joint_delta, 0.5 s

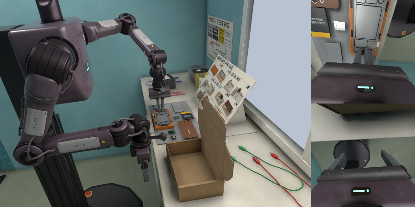R joints -30 0 -2 124 -22 -94 23, 292 -185 753, 0 0 -100, 0 -100 0, 110. L joints 93 39 -122 104 -60 -4 61, 433 182 806, 0 0 -100, -100 4 0, 9. Torso joints 729. Base. Camera 276 -855 1395, 11 88 -47, 98 -17 -8

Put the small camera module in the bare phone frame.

L501500500501500501496515 B500500500
